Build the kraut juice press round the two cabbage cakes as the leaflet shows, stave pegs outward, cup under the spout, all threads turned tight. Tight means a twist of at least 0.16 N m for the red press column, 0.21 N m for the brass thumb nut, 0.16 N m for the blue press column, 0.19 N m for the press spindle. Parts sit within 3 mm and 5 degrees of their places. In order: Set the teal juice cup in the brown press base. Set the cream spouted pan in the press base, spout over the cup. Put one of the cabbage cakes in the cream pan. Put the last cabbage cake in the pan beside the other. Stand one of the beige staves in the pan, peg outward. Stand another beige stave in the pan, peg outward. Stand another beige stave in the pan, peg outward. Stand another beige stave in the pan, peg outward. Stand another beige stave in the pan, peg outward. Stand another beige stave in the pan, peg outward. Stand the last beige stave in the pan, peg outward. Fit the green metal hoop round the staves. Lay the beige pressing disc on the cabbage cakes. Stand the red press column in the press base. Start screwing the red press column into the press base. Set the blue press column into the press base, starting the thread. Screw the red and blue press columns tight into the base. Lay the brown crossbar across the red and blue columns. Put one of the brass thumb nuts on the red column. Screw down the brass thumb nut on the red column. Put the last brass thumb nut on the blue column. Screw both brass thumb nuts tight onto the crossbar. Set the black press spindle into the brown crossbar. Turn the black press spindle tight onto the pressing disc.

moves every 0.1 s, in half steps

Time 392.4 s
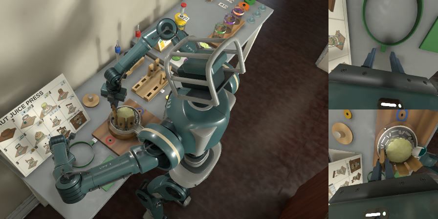C555 R475803459500600499597500476011e528709498 L424839396500600500580500440039e453746337

R500526500
R500524500
R500518500
R500512500
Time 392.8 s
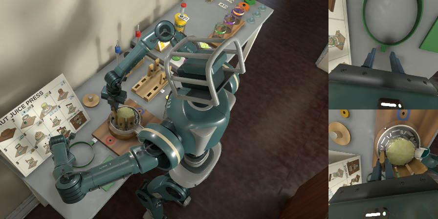C555 R475807459500600499597500476011e526712498 L424839396500600500580500440039e453746337

hold
hold
R501502502500500500515
hold
hold
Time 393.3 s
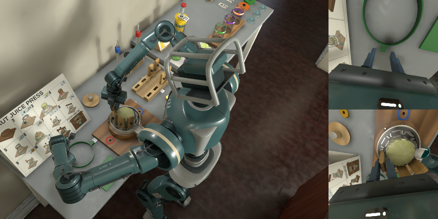C555 R475808459500600499597500476023e526712498 L424839396500600500580500440039e453746337

R500500500
R500496500
R500482500
R502464503500498500508
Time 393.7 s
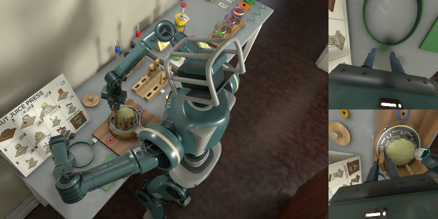C555 R475806459500600499597500476026e527711498 L424839396500600500580500440039e453746337

R512446513500484500500
R525438531500466500500
R546458556500440500500e554472557
R564484577500418500500
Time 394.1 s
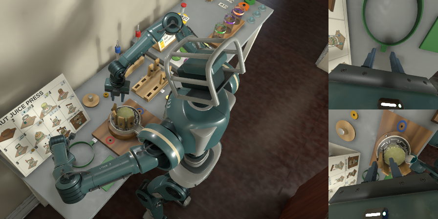C555 R479796463500600499600500493034e535705506 L424839396500600500580500440039e453746337

R573506590502406499500
R576516593502402499500
R577522592502400499500
R577524592502398499500
